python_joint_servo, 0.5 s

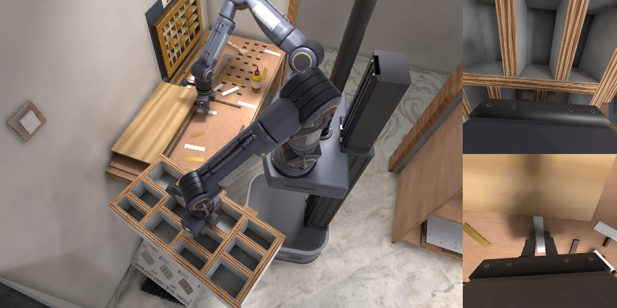R joints 17 58 29 104 -70 48 61, 451 -136 844, 0 0 -100, -1 -100 0, 17. L joints 19 4 -24 109 -16 54 -60, 296 471 1043, 0 0 -100, -43 -90 0, 18. Torso joints 584. Base. Camera 151 770 1879, 12 -55 -83, -98 -19 -2
right.servo_j([0.293, 1.009, 0.509, 1.820, -1.216, 0.839, 1.064])
right.gripper.move(0.017)
left.servo_j([0.334, 0.076, -0.413, 1.898, -0.277, 0.949, -1.055])
left.gripper.move(0.018)
torso.move(0.584)
base.move(0.000, 0.000, 0.000)

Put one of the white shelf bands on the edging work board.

right.servo_j([0.292, 0.970, 0.522, 1.854, -1.199, 0.842, 1.071])
right.gripper.move(0.012)
left.servo_j([0.332, 0.056, -0.411, 1.900, -0.274, 0.951, -1.060])
left.gripper.move(0.000)
